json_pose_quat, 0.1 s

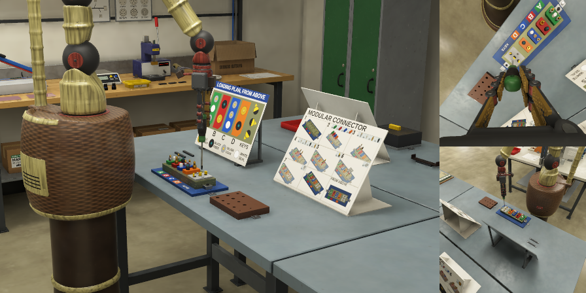R 295 -336 246, -1 0 -100, 87 50 -1, 31. Base. Camera -1179 -1857 725, 69 67 -26, 70 -72 0
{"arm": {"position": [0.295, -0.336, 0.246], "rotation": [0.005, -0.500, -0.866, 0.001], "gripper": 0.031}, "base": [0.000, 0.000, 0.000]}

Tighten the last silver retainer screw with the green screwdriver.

{"arm": {"position": [0.295, -0.331, 0.247], "rotation": [0.006, -0.346, -0.938, 0.002], "gripper": 0.000}}
